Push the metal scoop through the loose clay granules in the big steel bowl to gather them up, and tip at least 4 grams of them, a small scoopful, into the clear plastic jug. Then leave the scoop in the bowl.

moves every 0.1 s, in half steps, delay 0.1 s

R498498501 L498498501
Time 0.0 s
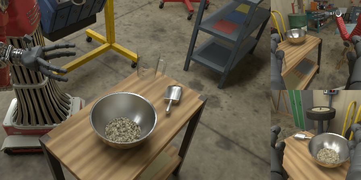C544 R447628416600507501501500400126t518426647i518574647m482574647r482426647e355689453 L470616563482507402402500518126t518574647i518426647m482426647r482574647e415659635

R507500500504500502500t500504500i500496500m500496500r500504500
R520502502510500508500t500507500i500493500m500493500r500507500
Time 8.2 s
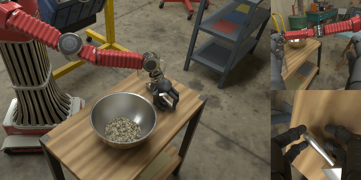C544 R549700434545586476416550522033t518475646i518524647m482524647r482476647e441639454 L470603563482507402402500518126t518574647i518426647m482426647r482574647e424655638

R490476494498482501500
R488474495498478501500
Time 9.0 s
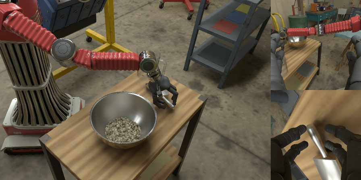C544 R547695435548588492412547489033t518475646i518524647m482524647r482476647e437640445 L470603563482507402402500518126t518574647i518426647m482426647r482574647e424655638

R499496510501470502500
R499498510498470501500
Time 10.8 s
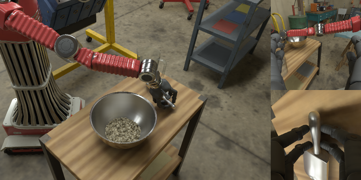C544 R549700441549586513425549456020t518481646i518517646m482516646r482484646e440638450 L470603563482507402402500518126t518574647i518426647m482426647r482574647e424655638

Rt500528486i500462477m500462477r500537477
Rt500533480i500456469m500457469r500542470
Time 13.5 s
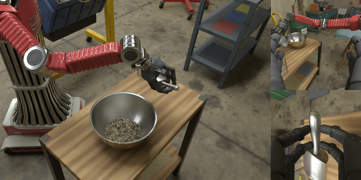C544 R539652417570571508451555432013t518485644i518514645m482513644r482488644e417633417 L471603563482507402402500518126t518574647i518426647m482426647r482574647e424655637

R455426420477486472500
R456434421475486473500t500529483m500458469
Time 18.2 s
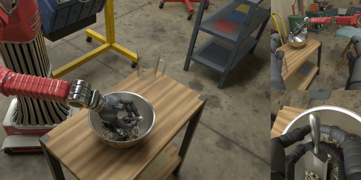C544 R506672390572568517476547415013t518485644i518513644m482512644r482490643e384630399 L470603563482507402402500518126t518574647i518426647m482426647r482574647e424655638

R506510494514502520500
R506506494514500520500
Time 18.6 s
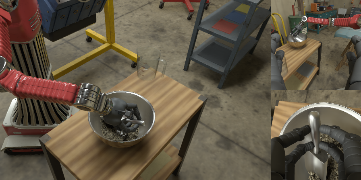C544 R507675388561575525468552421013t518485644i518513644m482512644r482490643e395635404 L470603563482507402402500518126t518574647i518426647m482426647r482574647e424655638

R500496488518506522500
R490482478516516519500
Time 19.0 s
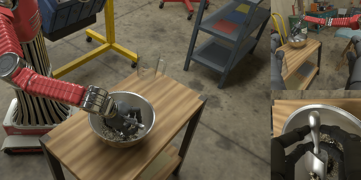C544 R507674385553580528455555429013t518485644i518513644m482512644r482490643e403634407 L471603563482507402402500518126t518574647i518426647m482426647r482574647e424655638

R473464465513530514500
R472468468515528514500r500538472
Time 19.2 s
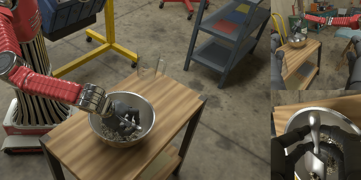C544 R503669381552581526443556440013t518485644i518513644m482512644r482490643e402630406 L470603563482507402402500518126t518574647i518426647m482426647r482574647e424655638

R471470471516528511500
R469470472516530511500
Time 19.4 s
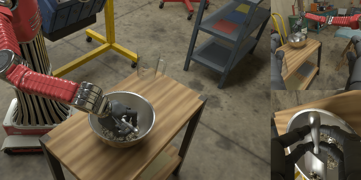C544 R500667378551582525435556449013t518485644i518513644m482512644r482490643e401629405 L471603563482507402402500518126t518574647i518426647m482426647r482574647e424655638

R470470476516528511500
R476474479512520509500
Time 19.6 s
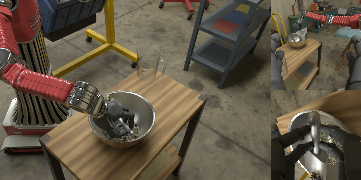C544 R497664375550583525428556460013t518485644i518513644m482512644r482490643e399627404 L470603563482507402402500518126t518574647i518426647m482426647r482574647e424655637

R483484487510514506500
R490492492
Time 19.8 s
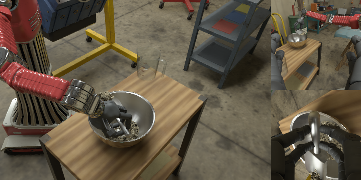C544 R496662373550583525424556466013t518485644i518513644m482512644r482490643e399626404 L470603563482507402402500518126t518574647i518426647m482426647r482574647e424655637

hold
hold
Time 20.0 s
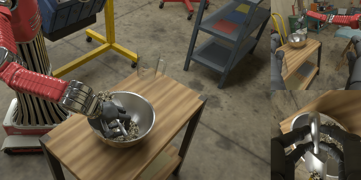C544 R495662373550583525424556467013t518485644i518513644m482512644r482490643e399626404 L470603563482507402402500518126t518574647i518426647m482426647r482574647e424655637

hold
hold
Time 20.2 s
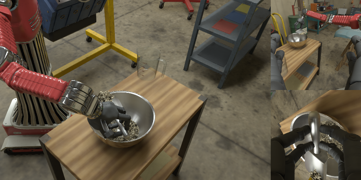C544 R495662373550583525424556467013t518485644i518513644m482512644r482490643e399626404 L470603563482507402402500518126t518574647i518426647m482426647r482574647e424655638

hold
hold
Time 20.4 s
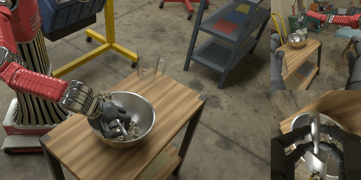C544 R495662373550583525424556466013t518485644i518513644m482512644r482490643e399626404 L470603563482507402402500518126t518574647i518426647m482426647r482574647e424655638

hold
hold
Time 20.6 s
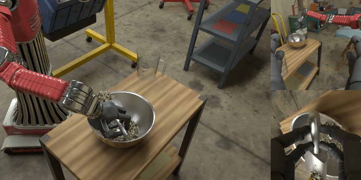C544 R495662373550583525424556466013t518485644i518513644m482512644r482490643e399626404 L470603563482507402402500518126t518574647i518426647m482426647r482574647e424655638

Rm500458467r500538473
hold
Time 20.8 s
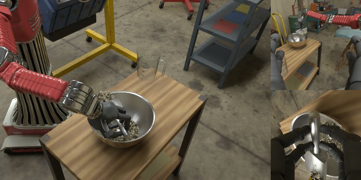C544 R495662373550583525424556466013t518485644i518513644m482512644r482490643e399626404 L470603563482507402402500518126t518574647i518426647m482426647r482574647e424655638

hold
R508494518503502501500
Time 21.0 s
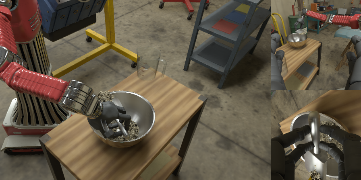C544 R495662373550583525424556466013t518485644i518513644m482512644r482490643e399626404 L470603563482507402402500518126t518574647i518426647m482426647r482574647e424655638

R522492541504502502500
R536490565505502504500
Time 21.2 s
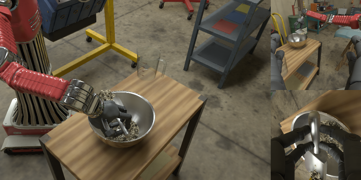C544 R497662375550583525424556468013t518485644i518513644m482512644r482490643e399626404 L470603563482507402402500518126t518574647i518426647m482426647r482574647e424655638

R544490576505502504500
R549490585505502501500
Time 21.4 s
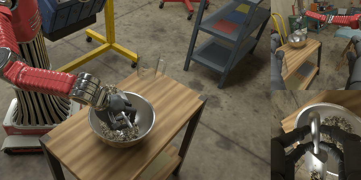C544 R502661384548584526422555469013t518485644i518513644m482512644r482490643e402627405 L470603563482507402402500518126t518574647i518426647m482426647r482574647e424655638

R551490588505502501500
R550490586
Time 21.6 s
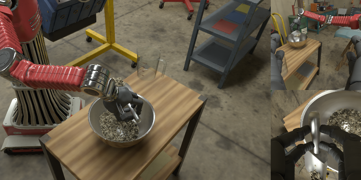C544 R508661393548583527422555471013t518485644i518513644m482512644r482490643e405629407 L470603563482507402402500518126t518574647i518426647m482426647r482574647e424655638

R553490590503502501500
R550490589
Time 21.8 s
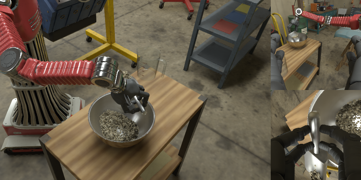C544 R514660403548583528421555472013t518485644i518513644m482512644r482490643e409630410 L470603563482507402402500518126t518574647i518426647m482426647r482574647e424655638

R550490589500502500500
R550492589497502499500
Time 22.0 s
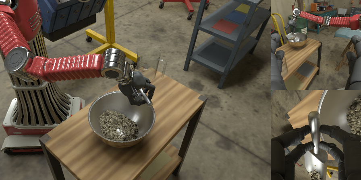C544 R519659413548584527421554472013t518485644i518513644m482512644r482490643e413631413 L470603563482507402402500518126t518574647i518426647m482426647r482574647e424655638

R551492588496502498500
R552492593495502496500e548512542
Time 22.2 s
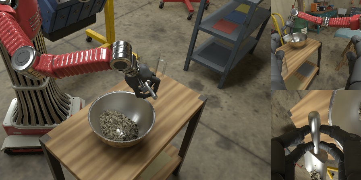C544 R525659422549584525421554472013t518485644i518513644m482512644r482490643e418631417 L470603563482507402402500518126t518574647i518426647m482426647r482574647e424655638

R551492591494502497500
R551494591493502495500
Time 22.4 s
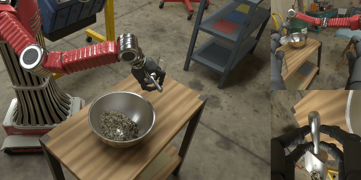C544 R529659429550584524421555471013t518485644i518513644m482512644r482490643e420632419 L470603563482507402402500518126t518574647i518426647m482426647r482574647e424655638

R551494591490502494500
R552492593489502493500
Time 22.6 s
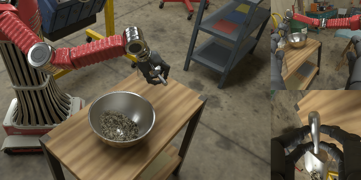C544 R536659441551584519422555469013t518485644i518513644m482512644r482490643e427633427 L470603563482507402402500518126t518574647i518426647m482426647r482574647e424655638

R548488590488500491500
R538480577485492486500
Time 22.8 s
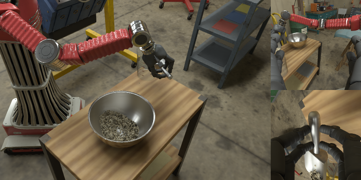C544 R542658451554583515424556467013t518485644i518513644m482512644r482490643e432632432 L471603563482507402402500518126t518574647i518426647m482426647r482574647e424655638

R524470558479484480500m499458466r499537474
R513464541479478475500
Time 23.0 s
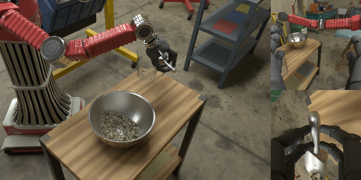C544 R545656456557581513428557462013t518485644i518513644m482512644r482490643e433632434 L471603564482507402402500518126t518574647i518426647m482426647r482574647e424655638

R507460535478476474500
R505462532479478475500
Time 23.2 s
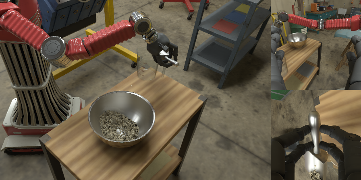C544 R546652460563577512437560451013t518485644i518513644m482512644r482490643e433632434 L470603563482507402402500518126t518574647i518426647m482426647r482574647e424655638

R506462534480478474500
R507462531481476476500
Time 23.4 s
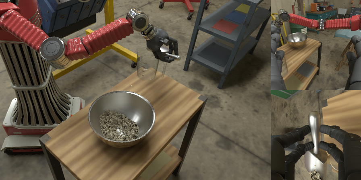C544 R547648463569571511446561441013t518485644i518513644m482512644r482490643e432632433 L470603563482507402402500518126t518574647i518426647m482426647r482574647e424655638

R507462531479476475500
R508462533479478475500
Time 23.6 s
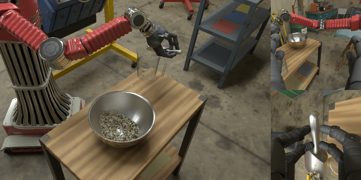C544 R549644467576564512460560430013t518485644i518513644m482512644r482490643e432633432 L470603563482507402402500518126t518574647i518426647m482426647r482574647e424655638

R506464534480478474500
R505464532480476474500
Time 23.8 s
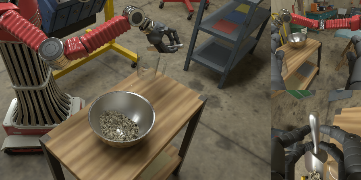C544 R549641470579560513468558425013t518485644i518513644m482512644r482490643e432633432 L470603563482507402402500518126t518574647i518426647m482426647r482574647e424655638

R498466529482476473500
R488472528486478471500
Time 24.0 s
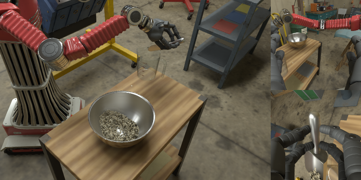C544 R550638474583553516481554418013t518485644i518513644m482512644r482490643e431633432 L470603563482507402402500518126t518574647i518426647m482426647r482574647e424655638

R478478527490478471500
R473482525492476470500
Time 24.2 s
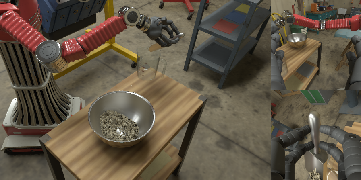C544 R548635477588543522496551414013t518485644i518513644m482512644r482490643e428635428 L470603563482507402402500518126t518574647i518426647m482426647r482574647e424655638

R470480524491476468500
R470482524491476468500
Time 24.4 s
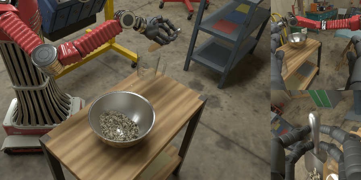C544 R546633480590534528509548413013t518485644i518513644m482512644r482490643e424637425 L470603563482507402402500518126t518574647i518426647m482426647r482574647e424655638

R471482526491476468500
R470484524493478469500
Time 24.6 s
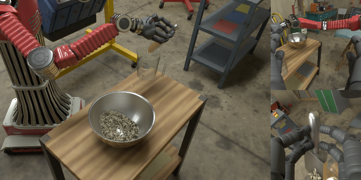C544 R543631483591525535522543412013t518485644i518513644m482512644r482490643e421638422 L470603563482507402402500518126t518574647i518426647m482426647r482574647e424655638

R469484523493478469500
R464490514495480468500
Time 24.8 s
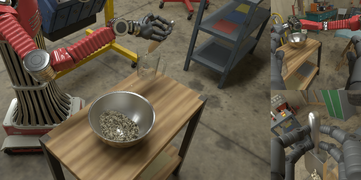C544 R540630485590518539530539413013t518485644i518513644m482512644r482490643e420639421 L470603563482507402402500518126t518574647i518426647m482426647r482574647e424655638

R459496505499484466500
R454500501501486467500
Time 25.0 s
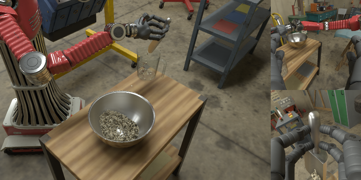C544 R536629487588505546543532415013t518485644i518513644m482512644r482489643e414642418 L470603563482507402402500518126t518574647i518426647m482426647r482574647e424655638

R453500499500486468500
R454500501499486466500
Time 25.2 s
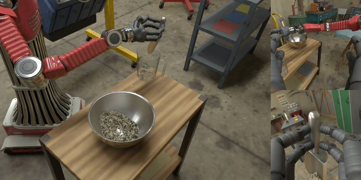C544 R531629487586495551550526418013t518485644i518513644m482512644r482489643e410645416 L470603563482507402402500518126t518574647i518426647m482426647r482574647e424655637

R454500501500486465500
R454500501501486467500e470522492
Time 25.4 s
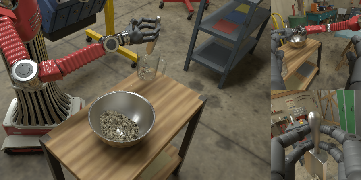C544 R526629487582484555557519420013t518485644i518513644m482512644r482489643e406648415 L470603563482507402402500518126t518574647i518426647m482426647r482574647e424655637

R458498499502488468500e476510491
R465500500501490474500
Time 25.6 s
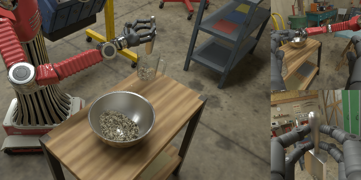C544 R522629487577475558563513423013t518485644i518513644m482512644r482489643e404649414 L470603563482507402402500518126t518574647i518426647m482426647r482574647e424654637

R475500501501494481500
R487496501
